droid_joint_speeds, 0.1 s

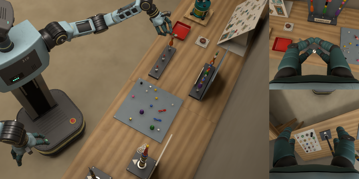R joints 129 33 -110 81 -59 98 134, 499 -172 1132, 0 0 -100, 0 100 0, 112, tips 19 -66 131, 19 66 131, -19 66 131, -19 -66 131. L joints -2 63 58 74 53 -86 72, 370 768 1038, 60 30 -74, 46 -89 1, 0, tips 19 7 130, 19 -6 130, -19 -11 131, -19 13 131. Torso joints 661. Base. Camera 966 -86 2239, -32 34 -88, 66 75 5

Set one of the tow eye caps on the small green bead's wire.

[0.00, 0.01, 0.00, 0.00, 0.00, 0.00, 0.00, 0.00, 0.000, 0.000, 0.000, 0.000, 0.000, 0.000, 0.000, 0.000, 0.000, 0.000, 0.000, 0.000, 0.37, 0.46, -0.62, -0.96, 0.35, 0.42, -0.35, 1.00, 0.000, 0.000, 0.000, 0.000, 0.000, 0.000, 0.000, 0.000, 0.000, 0.000, 0.000, 0.000, 0.000, 0.000, 0.000, 0.00]
